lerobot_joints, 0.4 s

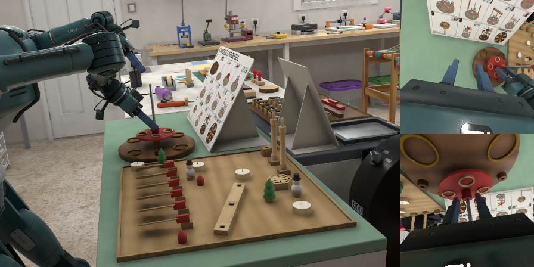R joints 96 -10 -108 94 -127 75 -78, 442 155 87, 63 14 -77, -21 98 0, 35. L joints 101 94 -86 119 -85 68 22, 430 379 225, 54 -24 -81, -13 -97 20, 38. Torso joints 405. Base. Camera 429 -1167 450, 12 95 -29, 99 -14 -8
{"right_j1.pos": 95.7, "right_j2.pos": -10.2, "right_j3.pos": -107.8, "right_j4.pos": 93.6, "right_j5.pos": -126.8, "right_j6.pos": 75.3, "right_j7.pos": -77.5, "right_grip.pos": 31, "left_j1.pos": 101.5, "left_j2.pos": 93.9, "left_j3.pos": -86.2, "left_j4.pos": 119.4, "left_j5.pos": -84.6, "left_j6.pos": 67.6, "left_j7.pos": 22.2, "left_grip.pos": 35, "t1.pos": 404.6, "forward.pos": 0.0, "left.pos": 0.0, "turn_left.pos": 0.0}

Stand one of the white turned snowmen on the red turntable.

{"right_j1.pos": 96.0, "right_j2.pos": 4.9, "right_j3.pos": -101.7, "right_j4.pos": 107.9, "right_j5.pos": -123.7, "right_j6.pos": 76.2, "right_j7.pos": -66.1, "right_grip.pos": 34, "left_j1.pos": 101.4, "left_j2.pos": 94.0, "left_j3.pos": -86.3, "left_j4.pos": 119.4, "left_j5.pos": -84.6, "left_j6.pos": 67.5, "left_j7.pos": 22.1, "left_grip.pos": 35, "t1.pos": 404.5, "forward.pos": 0.0, "left.pos": 0.0, "turn_left.pos": 0.0}
